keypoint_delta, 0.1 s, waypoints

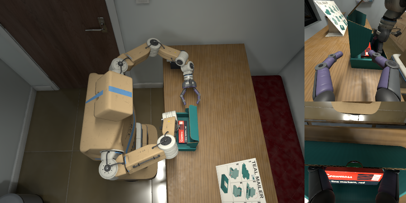R 116 1482 408, 14 99 1, -1 0 100, 104, tips 0 -61 146, 0 60 147. L 217 1348 566, 8 31 -95, -100 0 -8, 66, tips 0 42 146, 0 -40 147. Base. Camera 1501, -2 92 39, 100 3 0

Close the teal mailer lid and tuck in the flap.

R500470500500500522500500478t500505501i500492501 L502496500504500500496500500t500500500i500501500 B500500500
